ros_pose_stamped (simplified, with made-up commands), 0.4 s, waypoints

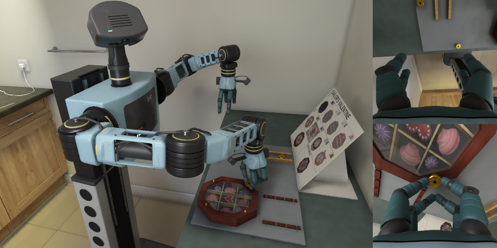R 483 82 63, 6 5 -100, -58 81 0, 18, tips 18 -17 131, 19 17 131, -19 6 128, -19 -5 128. L 322 360 224, 0 0 -100, 0 -100 0, 106, tips 19 61 131, 19 -61 131, -19 -61 131, -19 61 131. Base. Camera 544 -682 662, -33 83 -44, 94 35 -4
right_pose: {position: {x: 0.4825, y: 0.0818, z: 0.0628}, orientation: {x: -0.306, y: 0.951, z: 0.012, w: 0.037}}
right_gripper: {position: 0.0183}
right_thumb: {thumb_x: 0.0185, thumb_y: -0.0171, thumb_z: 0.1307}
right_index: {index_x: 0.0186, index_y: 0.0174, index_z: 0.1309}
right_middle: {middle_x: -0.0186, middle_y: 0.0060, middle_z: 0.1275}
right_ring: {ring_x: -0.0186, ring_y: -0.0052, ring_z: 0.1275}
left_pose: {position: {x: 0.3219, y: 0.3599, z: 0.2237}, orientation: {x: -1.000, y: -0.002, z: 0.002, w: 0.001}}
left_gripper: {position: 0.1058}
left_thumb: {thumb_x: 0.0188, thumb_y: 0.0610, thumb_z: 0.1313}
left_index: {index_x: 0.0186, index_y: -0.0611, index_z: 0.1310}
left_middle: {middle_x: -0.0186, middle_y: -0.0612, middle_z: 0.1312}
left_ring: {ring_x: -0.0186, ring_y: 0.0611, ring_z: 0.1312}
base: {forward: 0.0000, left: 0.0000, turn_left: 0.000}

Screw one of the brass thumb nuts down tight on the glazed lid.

right_pose: {position: {x: 0.4855, y: 0.0713, z: 0.0632}, orientation: {x: -0.003, y: 0.999, z: 0.001, w: 0.038}}
right_gripper: {position: 0.0037}
right_thumb: {thumb_x: 0.0190, thumb_y: -0.0019, thumb_z: 0.1247}
right_index: {index_x: 0.0186, index_y: -0.0053, index_z: 0.1208}
right_middle: {middle_x: -0.0186, middle_y: -0.0059, middle_z: 0.1212}
right_ring: {ring_x: -0.0186, ring_y: 0.0068, ring_z: 0.1211}
left_pose: {position: {x: 0.3217, y: 0.3598, z: 0.2239}, orientation: {x: -1.000, y: -0.002, z: 0.001, w: 0.001}}
left_gripper: {position: 0.1060}
left_thumb: {thumb_x: 0.0189, thumb_y: 0.0608, thumb_z: 0.1313}
left_index: {index_x: 0.0186, index_y: -0.0612, index_z: 0.1309}
left_middle: {middle_x: -0.0186, middle_y: -0.0614, middle_z: 0.1312}
left_ring: {ring_x: -0.0186, ring_y: 0.0607, ring_z: 0.1311}
base: {forward: -0.0002, left: -0.0002, turn_left: 0.000}
